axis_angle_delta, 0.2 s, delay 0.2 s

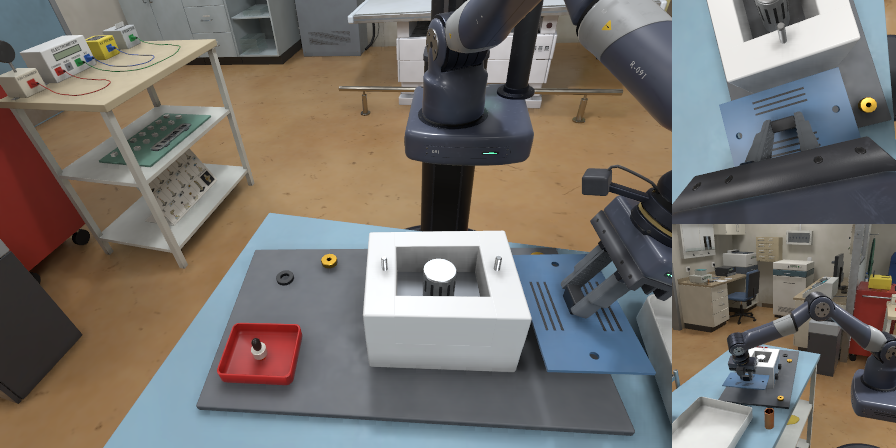R 635 167 914, 5 -43 -90, -99 -12 0, 31. Base. Camera 1026 -7 1345, -73 -25 -63, -23 97 -12

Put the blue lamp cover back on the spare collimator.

position: 0.1 -0.6 7.1; rotation: 0.01 0.01 1.00 9.0; gripper: 2.0
base: 0.0 0.0 0.0
